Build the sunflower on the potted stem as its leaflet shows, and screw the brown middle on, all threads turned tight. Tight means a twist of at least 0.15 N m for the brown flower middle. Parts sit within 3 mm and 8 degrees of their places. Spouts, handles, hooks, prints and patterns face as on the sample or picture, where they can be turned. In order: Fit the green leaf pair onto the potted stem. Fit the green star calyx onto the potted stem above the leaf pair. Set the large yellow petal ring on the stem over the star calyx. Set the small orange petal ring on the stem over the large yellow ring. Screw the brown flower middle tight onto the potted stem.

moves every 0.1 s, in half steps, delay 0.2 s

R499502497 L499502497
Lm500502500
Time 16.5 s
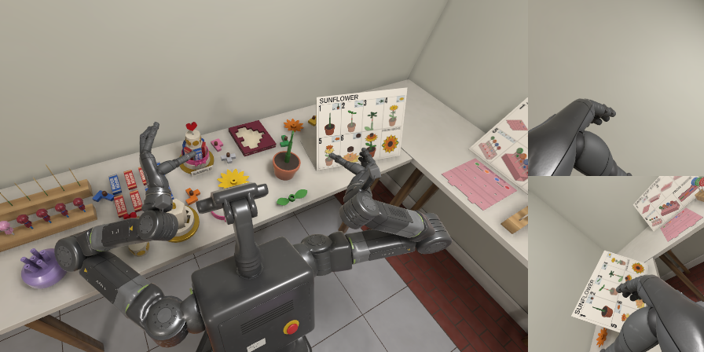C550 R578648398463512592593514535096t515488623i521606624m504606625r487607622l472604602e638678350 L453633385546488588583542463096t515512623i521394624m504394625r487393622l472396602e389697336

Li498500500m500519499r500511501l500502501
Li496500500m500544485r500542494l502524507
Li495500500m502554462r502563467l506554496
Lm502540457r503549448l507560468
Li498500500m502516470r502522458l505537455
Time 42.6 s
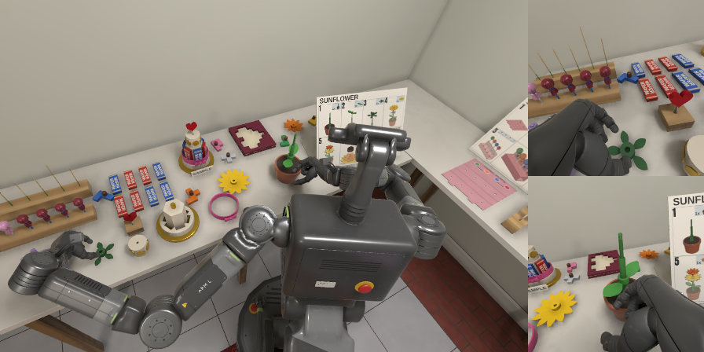C550 R546691412432573509511498599024t515520624i515574625m507543574r490540566l478539559e637691413 L389709343533591527564500423024t515480624i515426625m506456575r490460567l479461560e455696288

R474502514499516502500e494464513
R473502509500508500500e496468509
R476502504500504500500e501476506
R480500501e505480503
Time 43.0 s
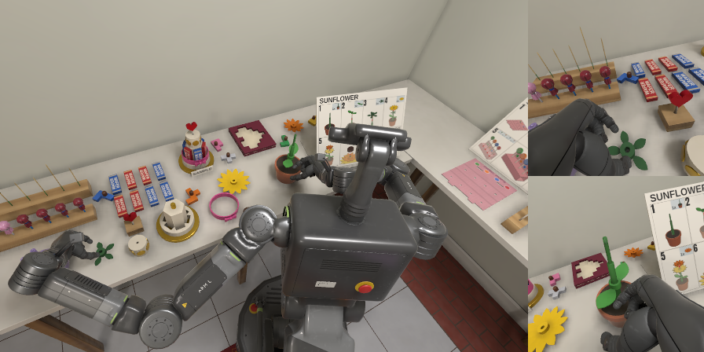C550 R543691416432571517524500597024t515520624i515574625m507543574r490540566l478539559e633684416 L389709343533591527564500423024t515480624i515426625m506456575r490460567l479461560e455696288

R481500500e505482503
R481500500e508484503
R480500501e508482503
R482502502e509482501
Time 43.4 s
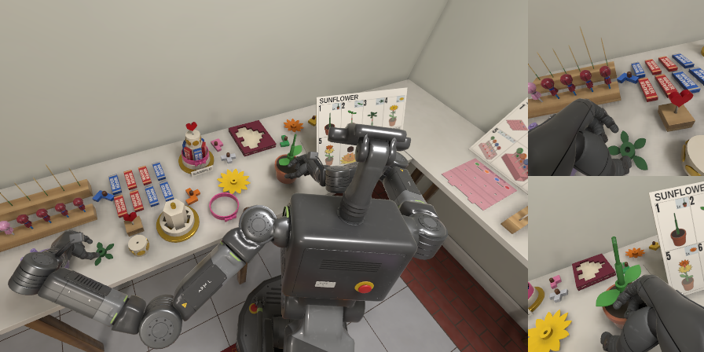C550 R539691417432571518525500597024t515520624i515574625m507543574r490540566l478539559e630679417 L389709343533591527564500423024t515480624i515426625m506456575r490460567l479461560e455696288

R484502502e511486502
R490500501e513492499
hold
hold
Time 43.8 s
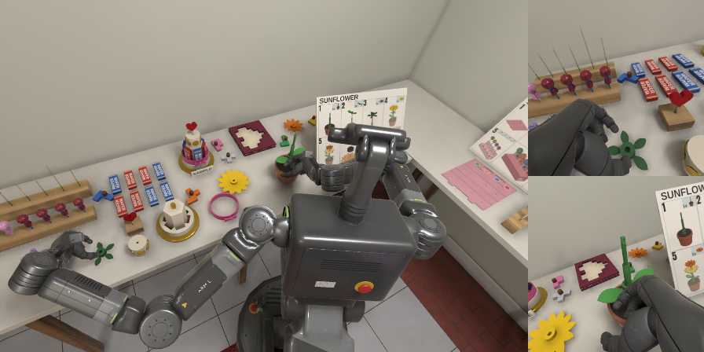C550 R536691418432571517525500597024t515520624i515574625m507543574r490540566l478539559e628675418 L389709344533591527564500423024t515480624i515426625m506456575r490460567l479461560e455696288

hold
hold
hold
R503502485500496500500e524492499 L501512498
R507504471500492500500e532474499 L504522500
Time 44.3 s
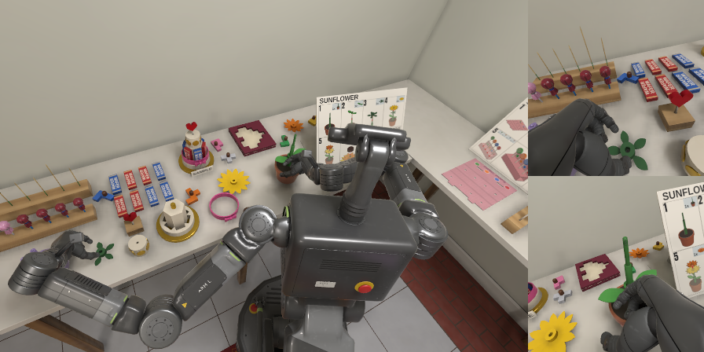C550 R536691418432571517525500597024t515520624i515574625m507543574r490540566l478539559e628674418 L389709344533591527564500423024t515480624i515426625m506456575r490460567l479461560e455696288

R512506448500486500500e536456499 L506530502502500501500
R515506436500482500500e535466497 L505528503
R513508439500484500500e531488496 L505528503
R510506454500488500500 L503524502
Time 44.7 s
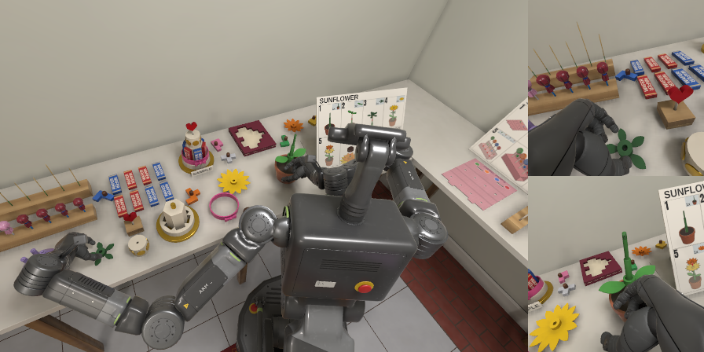C550 R538692410430571512517500599024t515520624i515574625m507543574r490540566l478539559e631667418 L390713344533590527564501423024t515480624i515426625m506456575r490460567l479461560e457699288

R505504474 L503520499
L503514499
hold
hold
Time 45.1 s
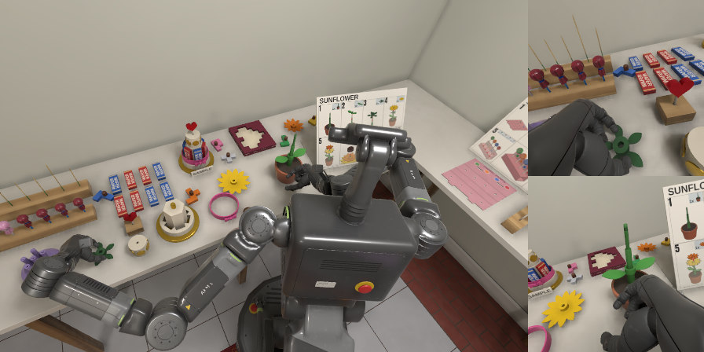C550 R539692404430571508512500599024t515520624i515574625m507543574r490540566l478539559e631666418 L391717345532590527564501423024t515480624i515426625m506456575r490460567l479461560e458701288

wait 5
L499504497t499495500i500505500
L499506497
Lt500495500i500506500
Lt500495500i500506500
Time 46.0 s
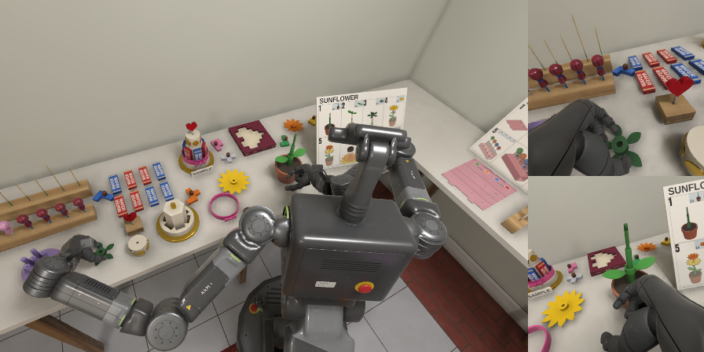C550 R539692405430571508512500599024t515520624i515574625m507543574r490540566l478539559e631667418 L391717345532591528564501423019t515477625i515429626m506456575r490460567l479461560e458701288

Lt500496500i500506500
L499502497t500495500i500506500
Lt500498499i500503499
Lt501494498i501507498m500500498r500500498l500500499
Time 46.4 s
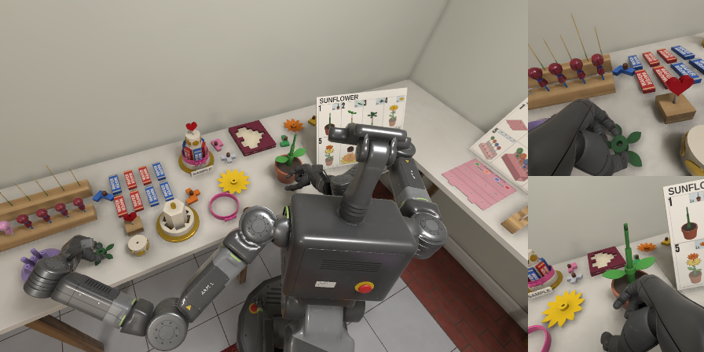C550 R539692405430571508512500599024t515520624i515574625m507543574r490540566l478539559e631667418 L391718345532590528564501423013t515473625i515434626m506456575r490460567l479461560e459701288

Lt501489497i502511497m500500497r500500497l500500497
Lt501490498i501509498m500500497r500500497
L499502497t501494499i501505499m500500497r500500497l501500497
Lt501496499i500504499m500500497r500500497
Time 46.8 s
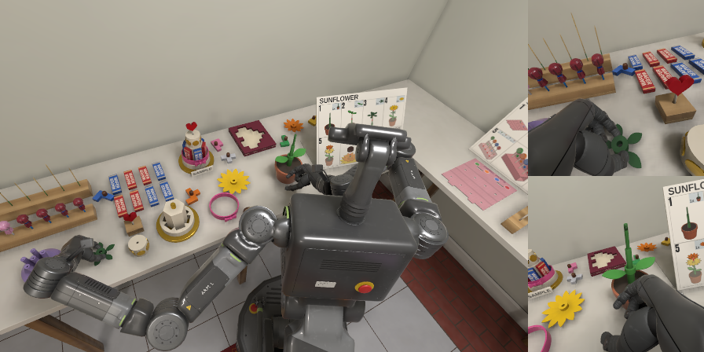C550 R539692405430571508512500599024t515520624i515574625m507543574r490540566l478539559e631667418 L391718345532591528564501423011t515472624i516436625m506456572r490460564l479461558e459701288

Lm500500497r500500497l500500498
Lm500500497r500499498
Ll500499499
L499494497
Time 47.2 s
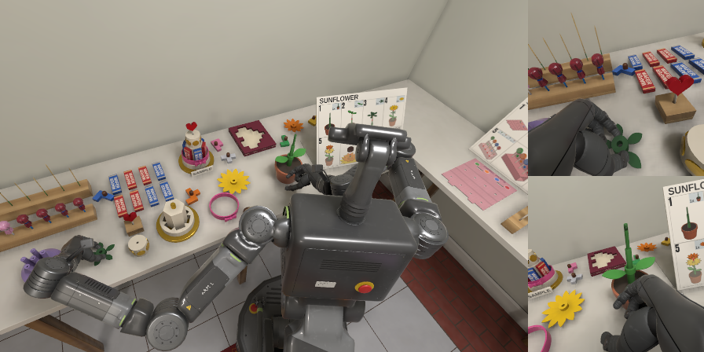C550 R539692405430571508512500599024t515520624i515574625m507543574r490540566l478539559e631667418 L391718345532591528564501423012t515472624i515435626m506456569r490460561l479460555e459701288

L499478497
L500452500
L502426504e474470507
L506408513e466462512
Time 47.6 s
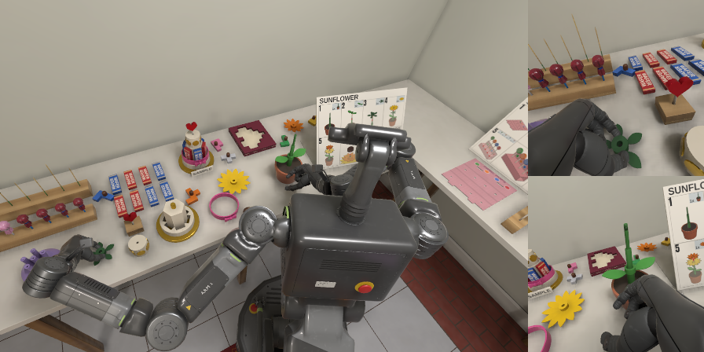C550 R539692405430571508512500599024t515520624i515574625m507543574r490540566l478539559e631667418 L391715345532590528564501423012t515472624i515435626m506456567r490459560l479460554e458699288

L513398525e462454514
L521398542500502500500e462454518
L528406556500504500500e458458528
L532418568500506500500r499499499
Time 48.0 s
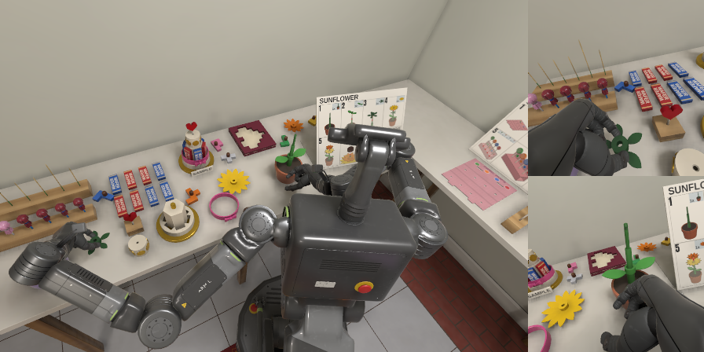C550 R539692405430571508512500599024t515520624i515574625m507543574r490540566l478539559e631666418 L393696349532591527564501423012t515472624i515435626m506456567r490459560l479460554e453691289

L536422578500506500500t500495499l500500499
L536428580500506500500
L537430579
L541430581501504498500
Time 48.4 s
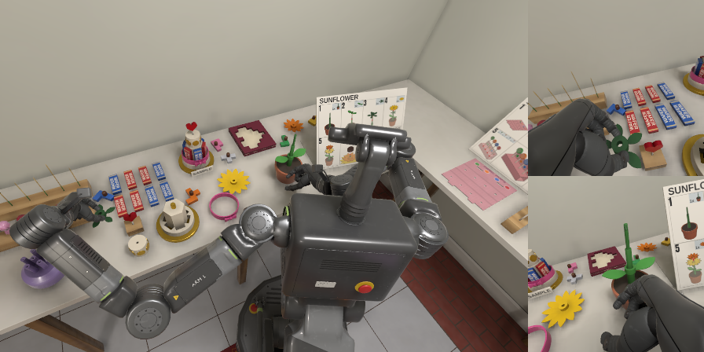C550 R539692405430571508512500599024t515520624i515574625m507543574r490540566l478539559e631667418 L399679363533591526561500421012t515472624i515435626m506456567r490459559l479459554e446684294

L546430580501506498500
L552436579500506500500e456458569
L558440576500506500500
L568446575
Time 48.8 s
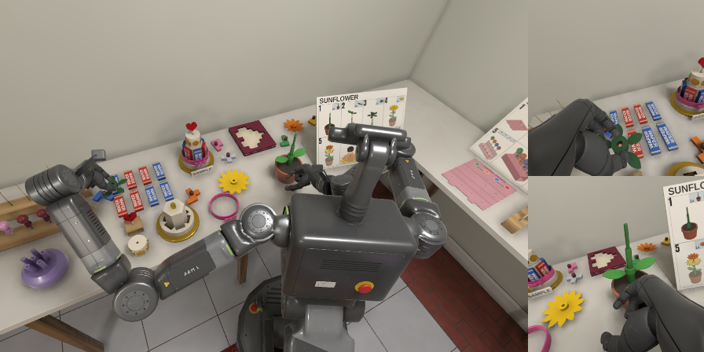C550 R539692405430571508512500599024t515520624i515574625m507543574r490540566l478539559e631667418 L409664381534591524558500418012t515472624i515435626m506456567r490458559l478460554e439677302

L577454569503506499500
L586462563503506499500
L593468558501506498500t501494499i501506498m500500499
L600476552500506500500t501492499i501508498m500500498r500499499l500499499e477474569
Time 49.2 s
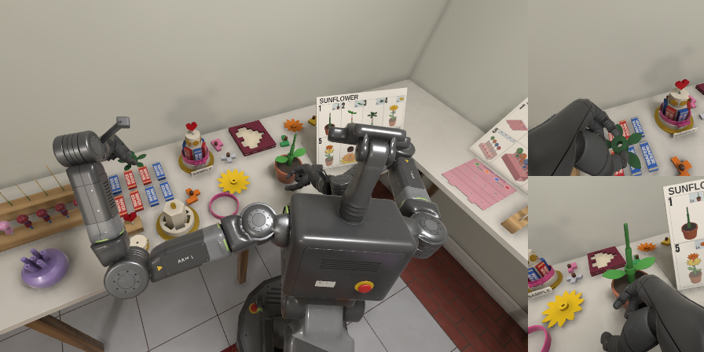C550 R539692405430571508512500599024t515520624i515574625m507543574r490540566l478539559e631667418 L424654395535591523555501416012t515472624i515435626m506456567r490458559l478460554e434672312

L606486547t501491498i501508498m500500497r500499498l500499498e480478568
L607492541501504498500t501490497i501509497r500499498e483480567
L610498536501504498500t502489497i502511497m500499498r500499498
L610500533501506498500l500500499
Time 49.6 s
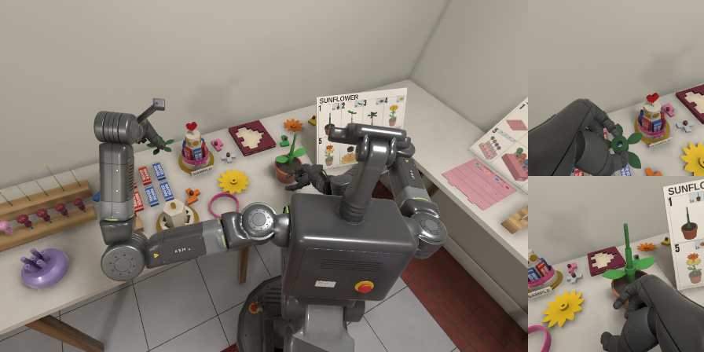C550 R539692405430571508512500599024t515520624i515574625m507543574r490540566l478539559e631667418 L444651406535591522552500415011t515472624i515435625m506456564r490458558l478459552e431669321

L611502531
L611504531501506498500m500500499r500500499
L611504531
L611504531500504500500
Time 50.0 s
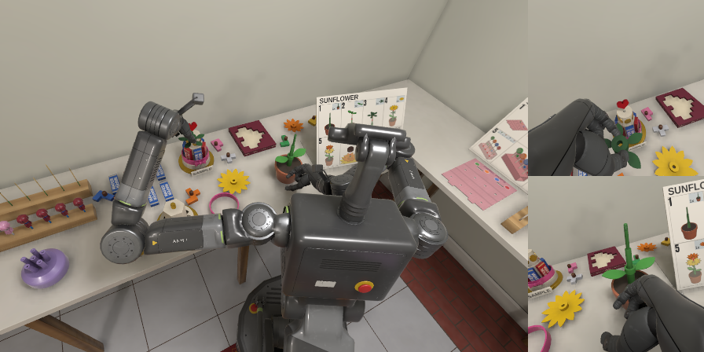C550 R539692405430571508512500599024t515520624i515574625m507543574r490540566l478539559e631667418 L464651412536591521550501413011t515472624i516436625m506455563r490457556l478459551e429665331

L613502532500504500500
L611502531501506498500e519464633
L611502531e529464633
L610502528499504497500e539462635
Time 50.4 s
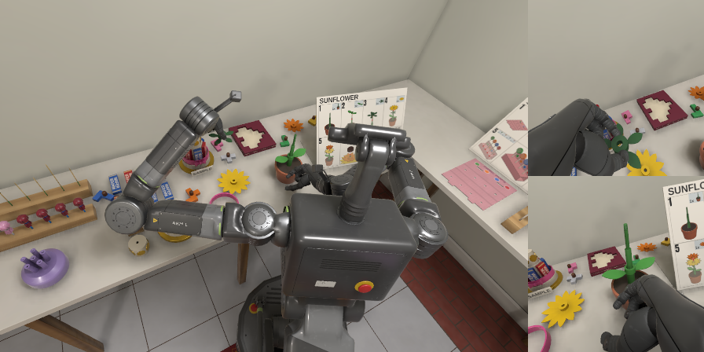C550 R539692405430571508512500599024t515520624i515574625m507543574r490540566l478539559e631666418 L486652419536591520547501412011t515472624i516436625m506455563r490457556l478459551e430659352

L611502531499504497500t501493499i501507498e550460632
L611502531500506500500t501492498i501508498e560464629
L613504532t501493498i500507498e570466624
L612502529501504498500t501494499i500506499m500500501e574464610
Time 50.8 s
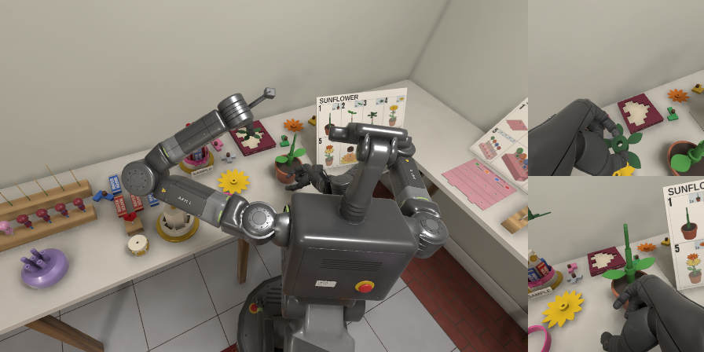C550 R539692405430571508512500599024t515520624i515574625m507543574r490540566l478539559e631666418 L508652425538591519545500411011t515472624i516436625m506455563r490457556l478459551e438650375

Re528506497 L612502529501504498500t501496499i500504499m500500502r500501502l501500501e579458591
L606506528501506498500m500501503l501501502e579468580
L595518526t501495499i501505498r500501502e577488576
L571526519t501496499i501505499e557504559
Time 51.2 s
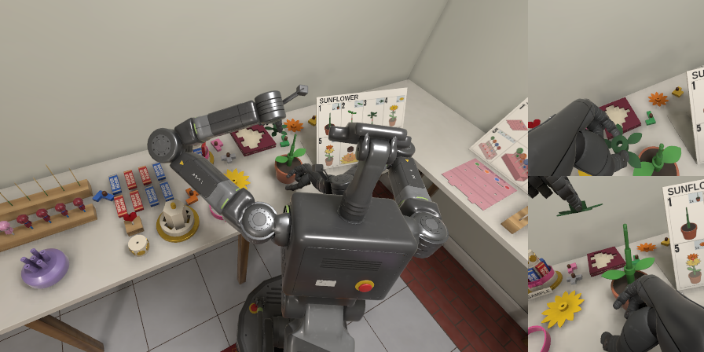C550 R540692404430571508512500599024t515520624i515574625m507543574r490540566l478539559e631666418 L533653433538591518542500409012t515472624i515435625m506456564r490458557l478459552e453641392

L538536508501502498500m500500501r500500501e529518533
L511532498t500496499l500500501
Lm500500501
hold
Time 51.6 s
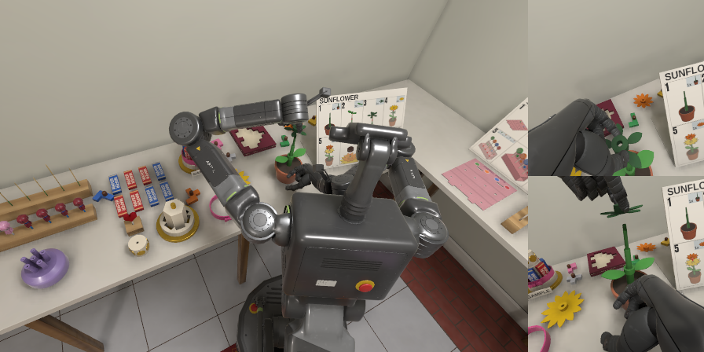C550 R540692405430571508512500599024t515520624i515574625m507543574r490540566l478539559e631666418 L543658436538591517540501409011t516472624i515435625m506456566r490458559l478460553e459641399

L499500497
hold
L499500497500498500500
L499500494500492500500i500504499m500500501r500500501
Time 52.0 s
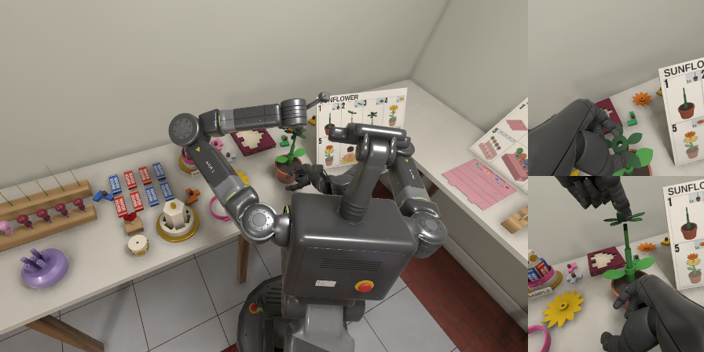C550 R540692405430571508512500599024t515520624i515574625m507543574r490540566l478539559e631666418 L543659436538591518540501408011t515472624i515435625m507456566r490458559l478460554e459641399

L499500494500486500500l501500501e515494510
L500502493500488500500e508488503
L499506494m500500501
L498510496
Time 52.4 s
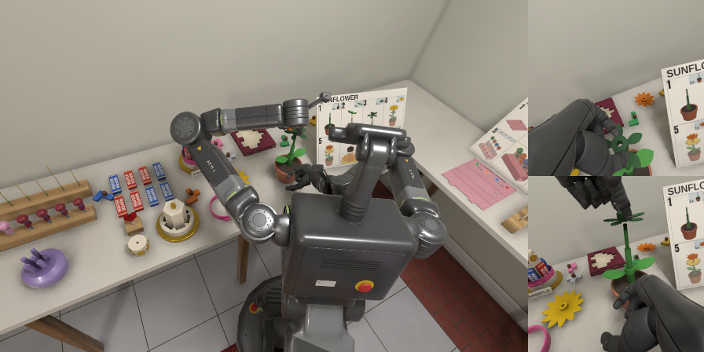C550 R540692405430571508512500599024t515520624i515574625m507543574r490540566l478539559e631666418 L543659436537591520546501411011t515472624i515435625m507457567r490458560l479460554e461638399

L497510498
L498512496
L499512494
L500512496
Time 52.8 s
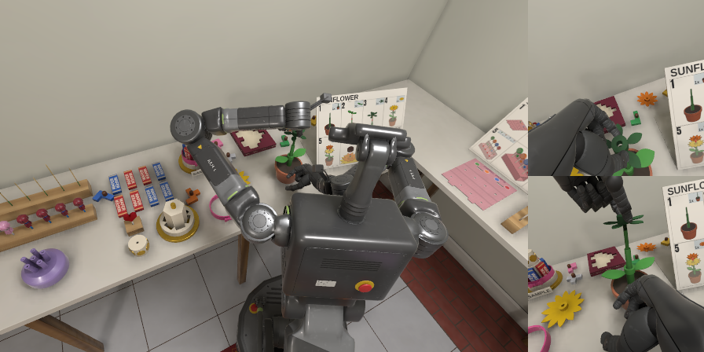C550 R540692405430571508512500599024t515520624i515574625m507543574r490540566l478539559e631666418 L542661436537591521547501412011t515472624i515435625m507457567r490458560l479460555e460639399

L500512496
L500512496e503512507
L498512496
L498512496
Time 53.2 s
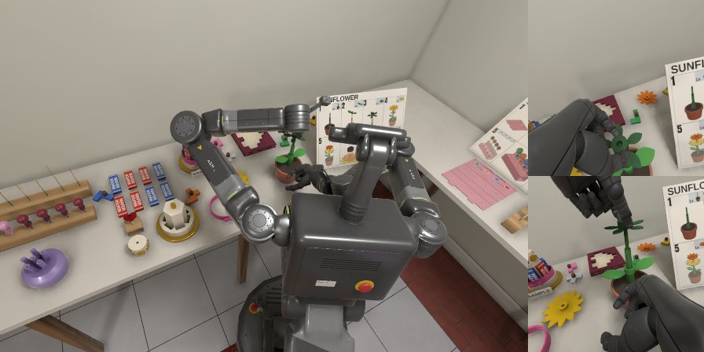C550 R540692405430571508512500599024t515520624i515574625m507543574r490540566l478539559e631666418 L543664436537591520547501412011t515472624i515435625m507457567r490458560l479460555e460639399

L498512496
L500512496
L500512496
L500512496
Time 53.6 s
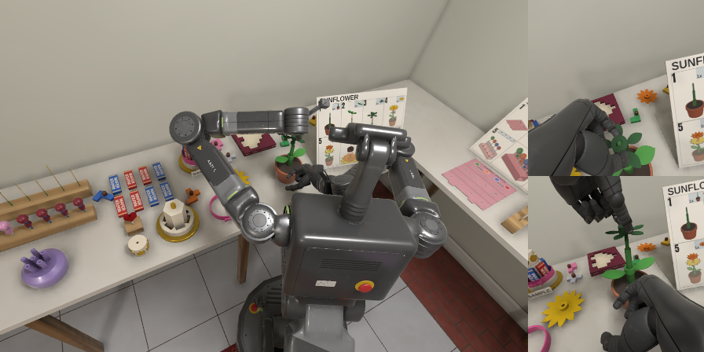C550 R540692405430571508512500599024t515520624i515574625m507543574r490540566l478539559e631666418 L542666436537591520547501412011t515472624i515435625m507457567r490458560l479460555e460640399

L498512496
L498512496
L498512496
L500512496
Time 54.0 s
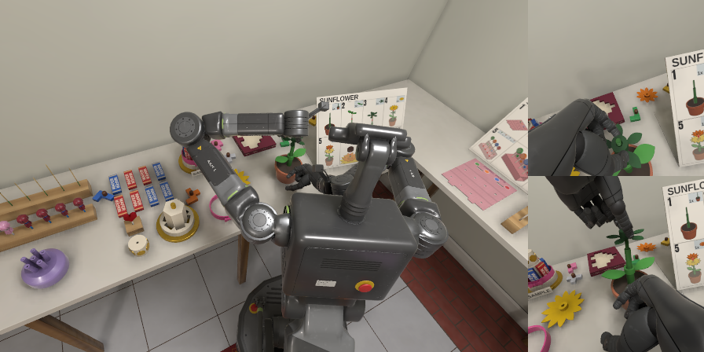C550 R540692405430571508512500599024t515520624i515574625m507543574r490540566l478539559e631666418 L542668436537591520547501412011t515472624i515435625m507457567r490458560l479460555e459641399

L500512496
L500512496
L498512496
L498512496
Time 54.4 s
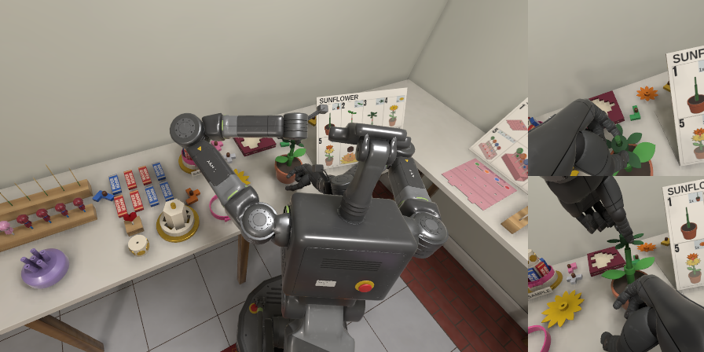C550 R540692405430571508512500599024t515520624i515574625m507543574r490540566l478539559e631666418 L542670436537591520547501412011t515472624i515435625m507457567r490458560l479460555e459643400

L498512496
L500512496
L500512496
hold
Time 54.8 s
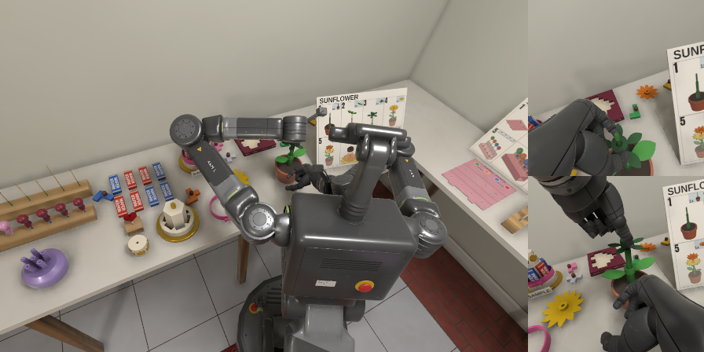C550 R540692405430571508512500599024t515520624i515574625m507543574r490540566l478539559e631666418 L542673436537591520547501412011t515472624i515435625m507457567r490458560l479460555e459644400

hold
hold
Lt500497500
hold
hold
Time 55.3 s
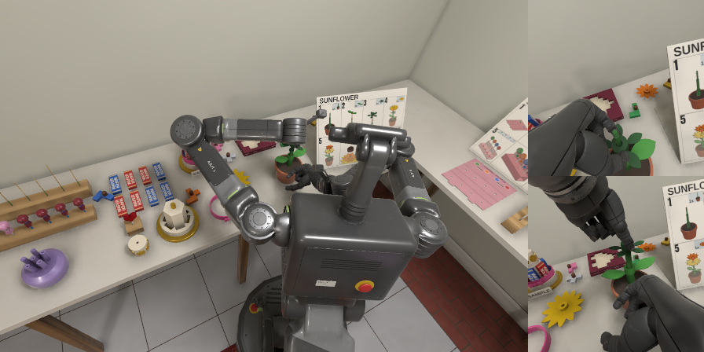C550 R540692405430571508512500599024t515520624i515574625m507543574r490540566l478539559e631666418 L542674436537591520547501412012t515472624i515435625m507457567r490458560l479460555e459644400

L499498494t500495499i501505499
hold
hold
hold
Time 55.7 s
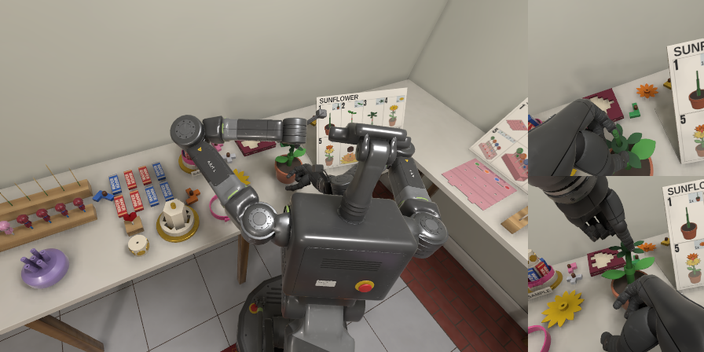C550 R540692405430571508512500599024t515520624i515574625m507543574r490540566l478539559e631666418 L542674436537591520547501412011t515472624i515435625m507457567r490458560l479460555e459644400

Lt500498500i500503500
L499498497t500501500i499500500
L499496497i500499500
L499494497t500502500i500498500
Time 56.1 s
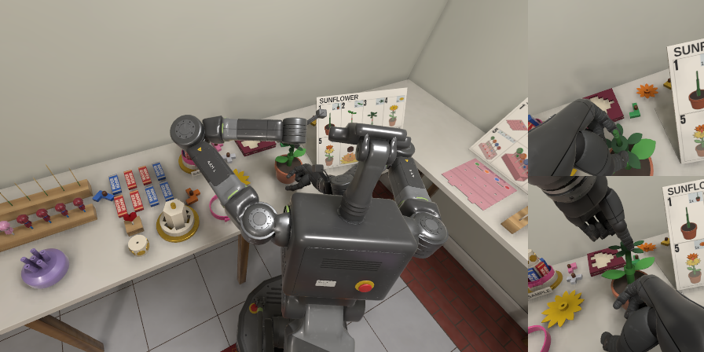C550 R540692405430571508512500599024t515520624i515574625m507543574r490540566l478539559e631666418 L542674436537591520547501412012t515473625i515435626m507457567r490458560l479460555e459644400

Lt500502500i500498500
L499498494t500503500i500497500
Lt500504500i500496500m500500502r500500502l500500502
hold
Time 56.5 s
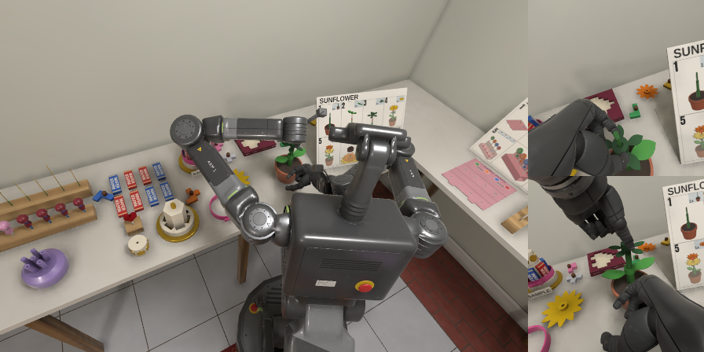C550 R540692405430571508512500599024t515520624i515574625m507543574r490540566l478539559e631666418 L542673436537591520547501412015t514475625i515432626m507457568r490458560l479460555e459644400

Lt501501500m500500502r500500502
R491504496 L498494496t501503500i500497500m500500505r500500502l500500502
R478506498500498500500 L493484493r500500502
R456512498 L486464489t500502500
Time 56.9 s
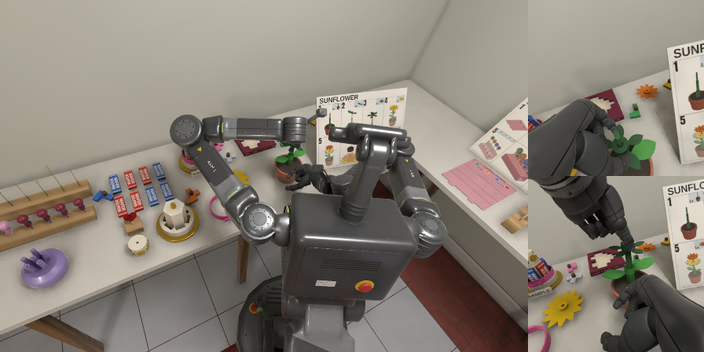C550 R540692405430571508512500599024t515520624i515574625m507543574r490540566l478539559e630666418 L542673436537591520547501412020t515478625i515429626m507457570r490458562l478460556e459644400

R431516500 L476440485r500501501l500500501e492484483
R410522504501496498500 L471432500499502497500r500501501e484488480
R397524505 L467442533502506494500r500501501e476510482
R392528509500494500500 L468468568501510491500r500501501l501501501e477532492
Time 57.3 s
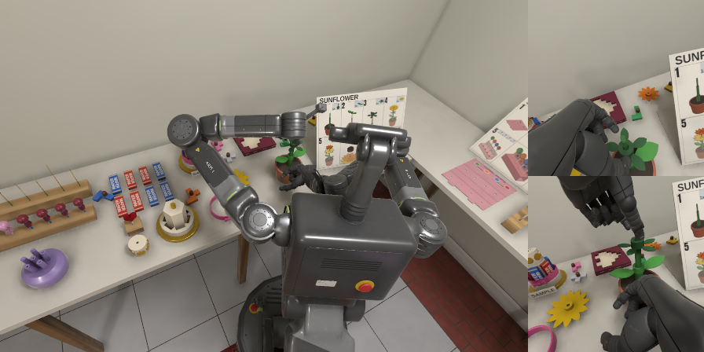C550 R530694405429571507510500599024t515520624i515574625m507543574r490540566l478539559e620668419 L539664434537591521547501412024t515480625i515426626m507457574r490459564l478460558e456640396

R390528512500494500500 L473490594502514489500r500501501e486544500
R399530528500492500500 L477506602503514488500
R411530550500488500500 L479510606506514487500
R431534567500484500500 L480512604506514487500
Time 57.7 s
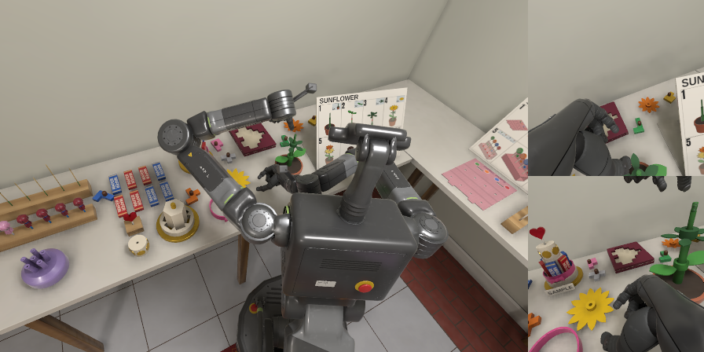C550 R509700408430571505506500600024t515520624i515574625m507543574r490540566l478539559e606670416 L534658449543588518540499408024t515480625i515426626m507457574r490460566l479461559e452645393

R448534576502482501500 L481510607505514489500
R470534561502486501500 L483510601505514489500
R484534535499492502500 L485510593505512489500e529524536
R493526510 L488508573504510491500
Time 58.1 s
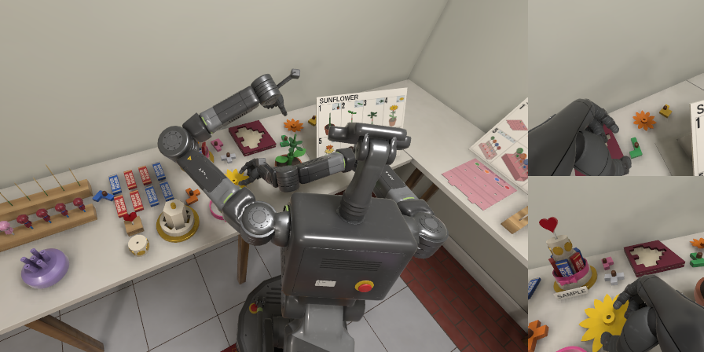C550 R496706421430571497496500600024t515520624i515574625m507543574r490540566l478539559e605672416 L530660470552584515531498405024t515480625i515426626m507457574r490460566l479461559e452652396

L492506552504508493500
R499504497 L496502528
hold
hold
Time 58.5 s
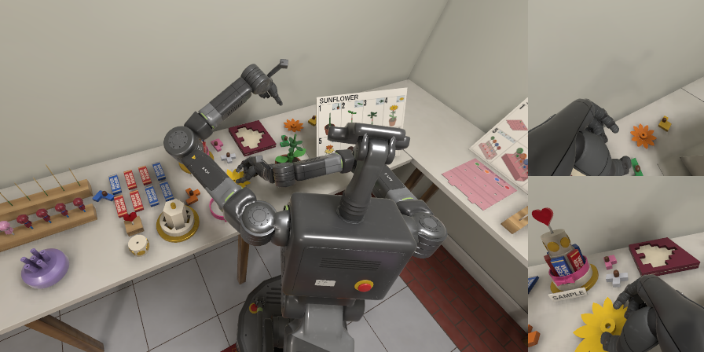C550 R494710424429571495494500600024t515520624i515574625m507543574r490540566l478539559e606675416 L528661484557581513524499403024t515480625i515426626m507457574r490460566l479461559e454654398

hold
hold
hold
hold
hold
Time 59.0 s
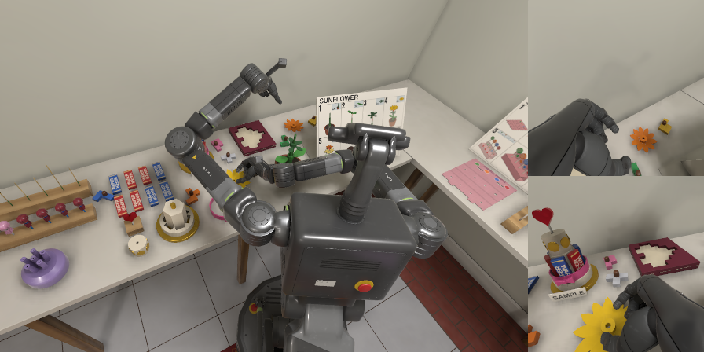C550 R494710424429571495494500600024t515520624i515574625m507543574r490540566l478539559e606675416 L528661485557581513524499403024t515480625i515426626m507457574r490460566l479461559e454654398

R495514497
R489526498503500499500
R485532497e498542492
R485530497e498554489
R489526495e499544490
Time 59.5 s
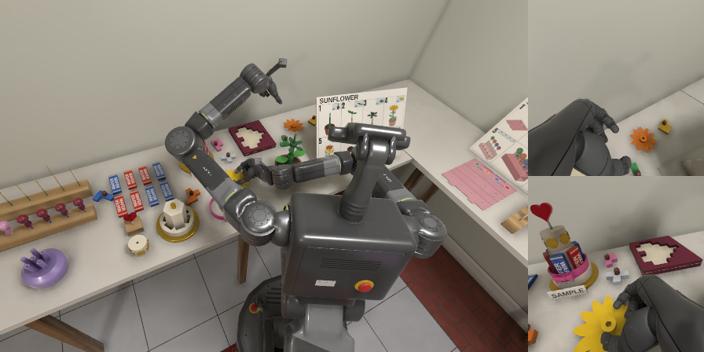C550 R492715424430571496494499600024t515520624i515574625m507543574r490540566l478539559e604678415 L528661485557581513524499403024t515480625i515426626m507457574r490460566l479461559e454654398

R492518495e502524494
R495510497e506510499
Re506506502
hold
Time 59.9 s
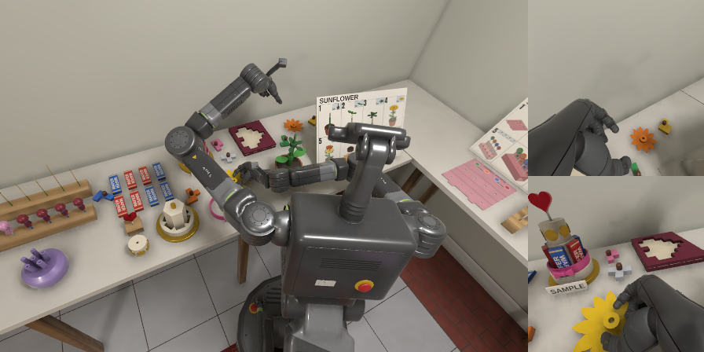C550 R491717424429571496494499600024t515520624i515574625m507543574r490540566l478539559e603684414 L528661485557581513524499403024t515480625i515426626m507457574r490460566l479461559e454654398

Rt499500500
Ri500501500
Rt499504500i500495500
R499504497
R499506497t499504500i500495500
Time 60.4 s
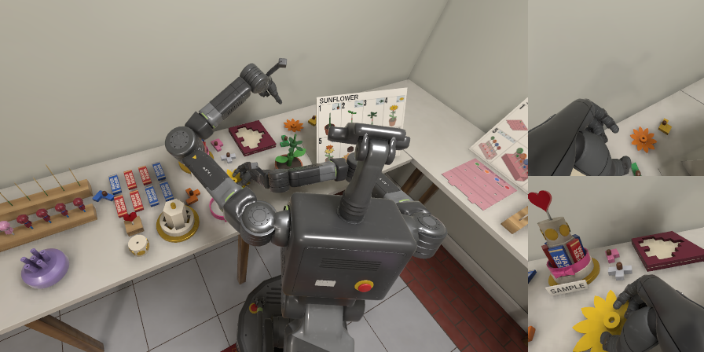C550 R491717424429571496494499600023t516521624i515573625m507544574r490540566l478539559e603684414 L528661485557581513524499403024t515480625i515426626m507457574r490460566l479461559e454654398

Rt499504500i500495500
Ri500495500
Rt499503500i500495500
Rt499504500i500494500
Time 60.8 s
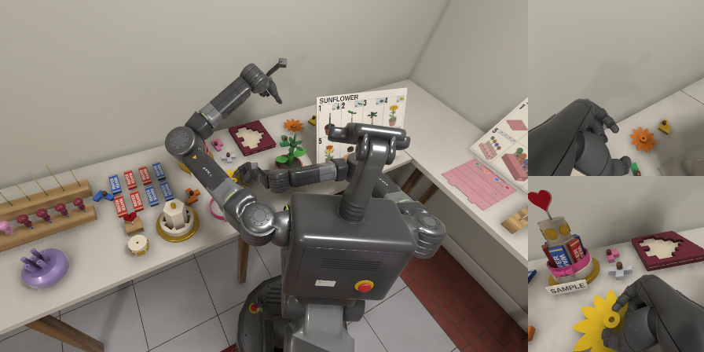C550 R491718424429571496494499600014t516525624i515566626m507544574r490540566l478539559e603684414 L528661485557581513524499403024t515480625i515426626m507457574r490460566l479461559e454654398

Ri499500500
Rt499501500i500497499
Rt499506499i501492498m500500499r500500498l500500499
Rt500510497i502488496m500500497r500500497l501500497
Rt500511497i502488496r500500497
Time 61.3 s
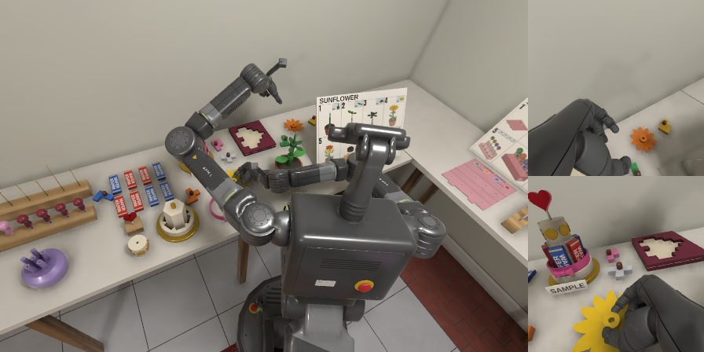C550 R491718424429571496494499600012t516527625i515564626m507544574r490540566l478539559e603684414 L528661485557581513524499403024t515480625i515426626m507457574r490460566l479461559e454654398

Rt500512497i502487497m500500497r500500497l501501497
Rt499511497i501489497m500500497r500500497
Rt500512497i502488497m500500497r500500497l500500498
R499500497m500500497r500500497l500500498
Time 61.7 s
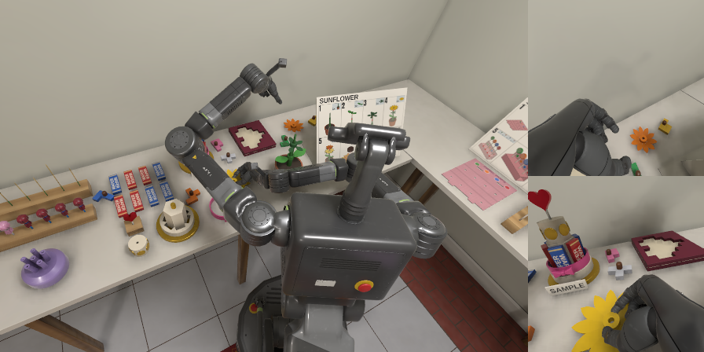C550 R491718424429571496494499600011t517528624i515562626m507544570r490540562l479540556e603684414 L528661485557581513524499403024t515480625i515426626m507457574r490460566l479461559e454654398

R499490497m500500497l500500498
R500472496t499510498i501490497m500500497r500501497l500501498
R502442497t499507499i500493498m500500497l500501498
R505418496t500506499i500494499r500502499l500501499
